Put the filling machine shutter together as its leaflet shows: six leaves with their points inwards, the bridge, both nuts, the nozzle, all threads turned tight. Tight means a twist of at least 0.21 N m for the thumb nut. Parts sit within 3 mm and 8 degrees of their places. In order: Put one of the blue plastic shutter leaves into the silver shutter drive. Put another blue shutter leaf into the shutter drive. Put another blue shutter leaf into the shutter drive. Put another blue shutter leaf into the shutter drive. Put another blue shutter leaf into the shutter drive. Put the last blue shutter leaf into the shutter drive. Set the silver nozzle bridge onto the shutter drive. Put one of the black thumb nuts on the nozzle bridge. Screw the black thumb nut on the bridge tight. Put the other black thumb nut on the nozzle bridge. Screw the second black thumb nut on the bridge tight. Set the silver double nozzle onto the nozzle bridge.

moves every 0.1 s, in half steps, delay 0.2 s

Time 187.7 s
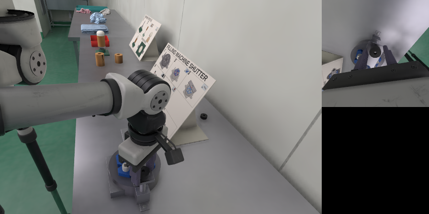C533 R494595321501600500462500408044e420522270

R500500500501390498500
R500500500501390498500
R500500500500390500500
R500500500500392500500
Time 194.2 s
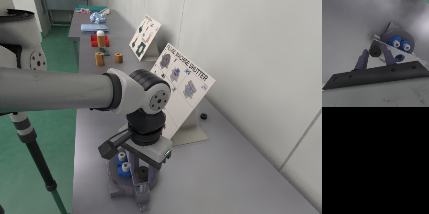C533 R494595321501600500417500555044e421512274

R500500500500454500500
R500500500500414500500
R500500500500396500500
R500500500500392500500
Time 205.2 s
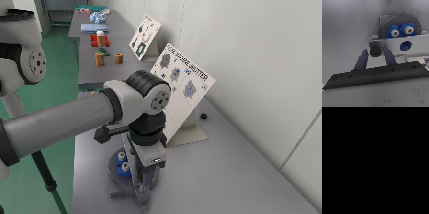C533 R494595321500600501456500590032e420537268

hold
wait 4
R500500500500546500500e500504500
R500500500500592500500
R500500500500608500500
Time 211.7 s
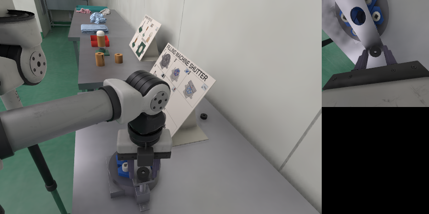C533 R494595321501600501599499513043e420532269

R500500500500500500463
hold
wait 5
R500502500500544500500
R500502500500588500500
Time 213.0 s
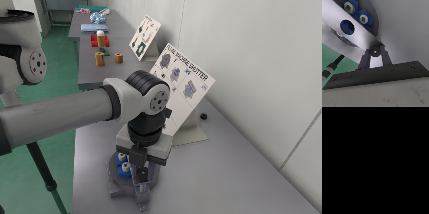C533 R494595321501600501589499454029e420529269

R500502500500604500500
R500502500500604500500
R500502500500604500500
R500502500500604500500
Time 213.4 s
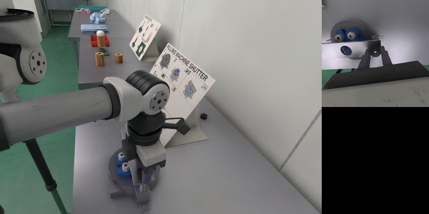C533 R494595321501600500530500405029e420527270

R500502500500604500500
R500502500500604500500
R500502500499604502500
R500500500499596502500e503488503
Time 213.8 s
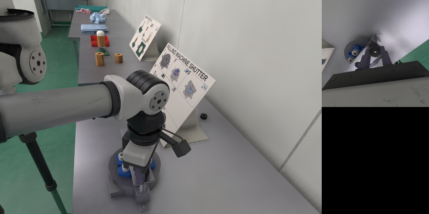C533 R494595321501600500454501411029e420522270

R500500500500560500500
R500500500500524500500
hold
hold
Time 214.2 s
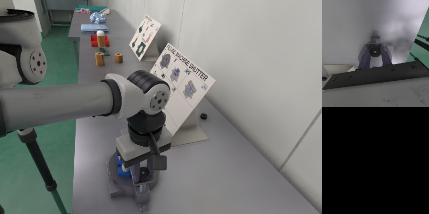C533 R494595322501600500415501448029e420521271

R500500500500502500515
hold
hold
hold
hold
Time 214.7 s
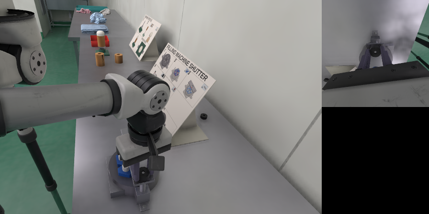C533 R494595322501600500414501449035e420521271

hold
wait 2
R500490500
R500480500
R498474499
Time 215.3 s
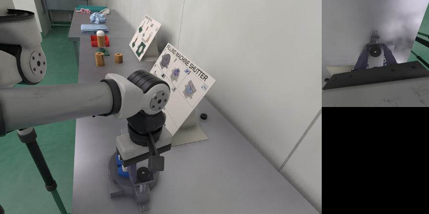C533 R494595322501600500414501449044e420520271

R500476500500494500500
R500486500500462500500
R501496498500428500500
R501500498500414500500
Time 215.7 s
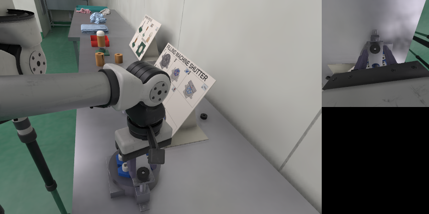C533 R493590321501600500417501445044e419519271

R500500500500410500500
R500500500499410502500
R500500500499410502500
R500500500500410500500
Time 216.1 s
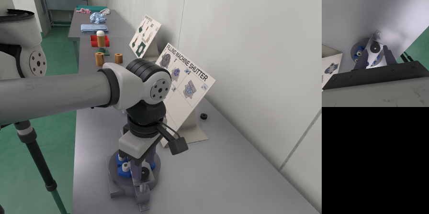C533 R493590321501600500467500406044e419523270

R502498501502416501500
R506484505503442503500
R514472511506468502504
R532474523507476503500
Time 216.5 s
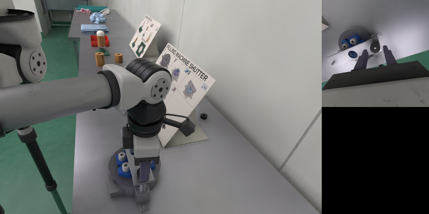C533 R494589322500600500529500404044e420526270

R549484534511472506500
R560496543512468504500
R563504546513466503500
R563508546515466504500
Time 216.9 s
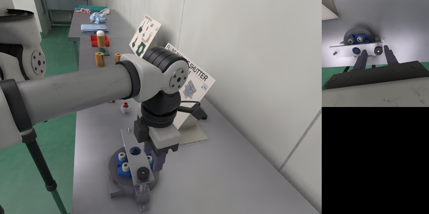C533 R502584327496600507549508413048e433527272

R565510547515466504500
R568512547514466501500
R567512548516468500500
R565514550516468500500
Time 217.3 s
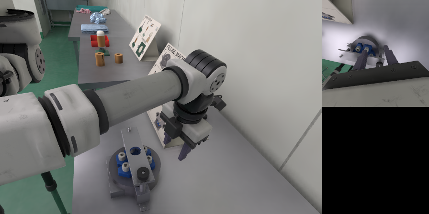C533 R516586337491598515569518430048e450533277

R565514550516468500500
R568514549517468498500
R568516549517468498500
R566516553518468497500
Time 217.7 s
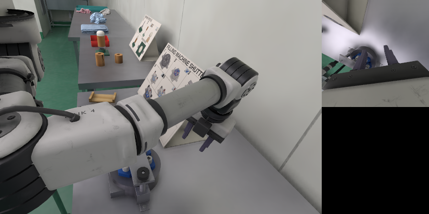C533 R531589348485596524584525452048e466539286

R564516554519468495500
R562516554519468495500
R560516556519470495500
R559518558519470495500
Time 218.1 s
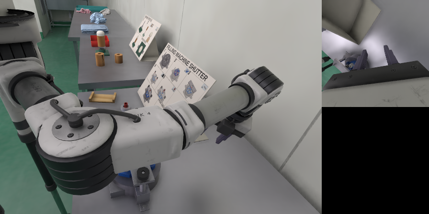C533 R545593359480592533593528478048e480545299

R557518561519470492500
R550516566520470491500
R543516568522472492500
R534518573522472492500
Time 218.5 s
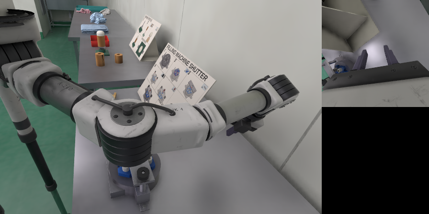C533 R558597372475588541596526504048e491550315

R527520578522472489500
R514520585522472489500
R500524592523472490500
R488526595523474490500
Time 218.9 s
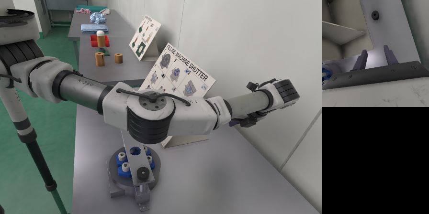C533 R565601388470582549594517529048e497554332

R480528592522476489500
R478526572517482491500
R481522549512488494500
R491512524505494497500
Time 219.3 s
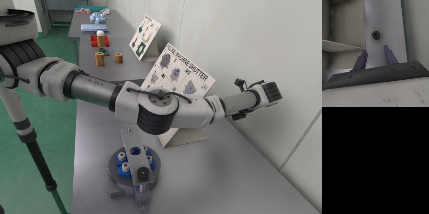C533 R562607408466576555587504548048e499560341

R497504507
hold
hold
R497514507503500500500
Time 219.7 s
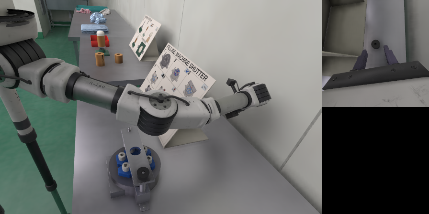C533 R560609413465575557585500552048e498562342

R492528517
R487536523
R484538526
R487530520
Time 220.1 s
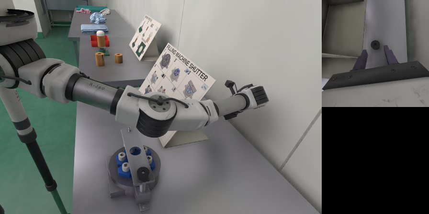C533 R559613415465574558585500552048e498565342

R491518511
R496508505
hold
hold
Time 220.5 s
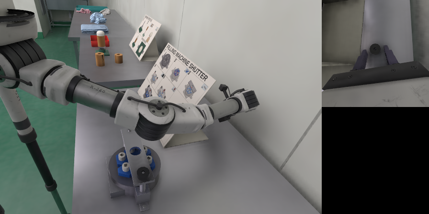C533 R556619419465574558585500552048e497567343

R501500498500500500460
R501500498500500500460
R500500500500500500460
R500500500500500500460
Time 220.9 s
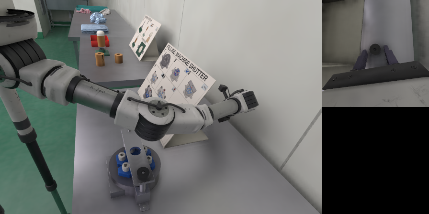C533 R556619419465574558585500552044e497567343

R500500500500500500470
hold
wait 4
R500480500
R500456500500502500500
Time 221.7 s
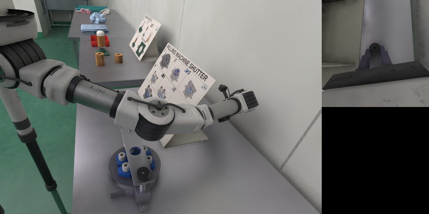C533 R556619419465574558585500552028e497567343

R503430503497506500500
R503412505496510499500
R502400507496512499500
R499398507496514499500
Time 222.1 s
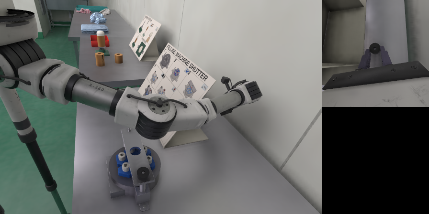C533 R557605420468575558588500548028e498561340

R494398511496516499500
R492398514496518499500
R486400514496518499500
R477402512496518499500
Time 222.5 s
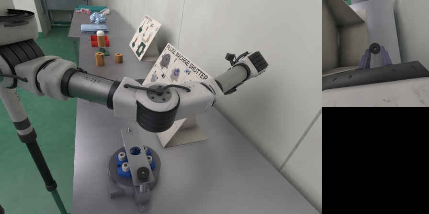C533 R556582422476578558593501537028e499550335

R470404512496520499500
R460408512497522497500
R450414508498522499500
R441422507498522499500
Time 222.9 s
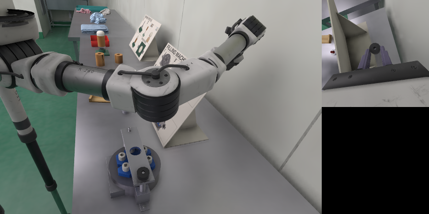C533 R550561424486580558597500522028e497539329

R429434505498524499500
R419450502498528499500
R410474500500528500500
R406500499500528500500
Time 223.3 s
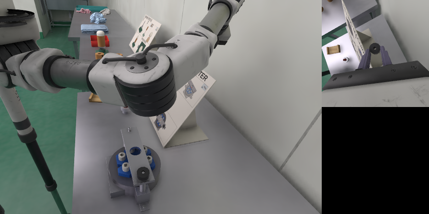C533 R535547426499581559600499503028e492529318

R409528499501528498500
R414546498503526500500
R424560498504524501500
R434564499503522500500
